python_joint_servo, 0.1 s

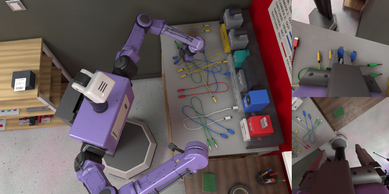R joints 139 26 66 81 90 121 -172, 489 -114 436, 0 0 -100, 0 -100 0, 94. L joints 116 98 44 95 -42 -121 -114, 283 523 59, -44 -22 -87, -45 89 0, 19. Torso joints 816. Base. Camera 423 -266 1528, -17 32 -93, 95 31 -7
right.servo_j([2.422, 0.454, 1.160, 1.422, 1.578, 2.115, -3.007])
right.gripper.move(0.094)
left.servo_j([2.028, 1.714, 0.773, 1.660, -0.728, -2.108, -1.990])
left.gripper.move(0.019)
torso.move(0.816)
base.move(0.000, 0.000, 0.000)

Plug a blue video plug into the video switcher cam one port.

left.servo_j([2.039, 1.691, 0.838, 1.557, -0.562, -2.128, -1.741])
left.gripper.move(0.000)
